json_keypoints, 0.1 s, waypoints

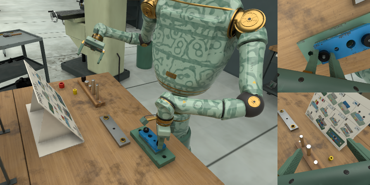R 272 -483 238, 74 36 -57, 62 -70 37, 110. L 371 133 67, 0 0 -100, -77 -64 0, 26. Base. Camera 935 440 699, -67 -53 -52, -66 75 8
{"right": {"points": [182.9, -525.6, 306.2, 232.0, -437.8, 214.0, 312.1, -528.2, 262.2]}, "left": {"points": [371.2, 132.3, 187.1, 353.6, 118.2, 67.0, 388.9, 147.4, 67.1]}, "base": [0.0, 0.0, 0.000]}

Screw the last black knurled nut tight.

{"right": {"points": [183.3, -525.7, 305.5, 232.4, -437.8, 213.4, 312.5, -528.3, 261.5]}, "left": {"points": [371.5, 131.7, 186.7, 363.8, 125.9, 66.7, 379.2, 138.6, 66.8]}, "base": [0.0, -0.1, 0.000]}
